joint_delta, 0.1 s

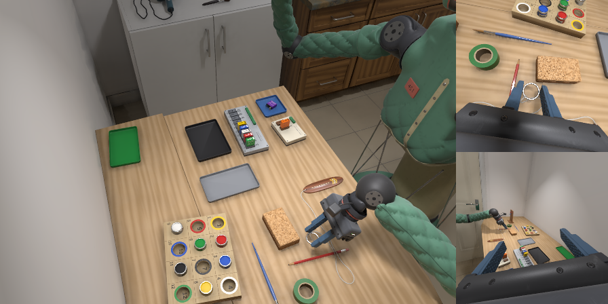R joints 34 51 23 124 -68 73 -33, 565 -404 1227, 49 87 -7, 81 -43 41, 110. L joints 43 61 -31 132 -127 91 47, 687 327 889, 61 -4 -79, -8 -100 0, 34. Torso joints 486. Camera 1027 702 1758, -18 -63 -75, -96 29 -1

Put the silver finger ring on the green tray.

L526494506495519521495494
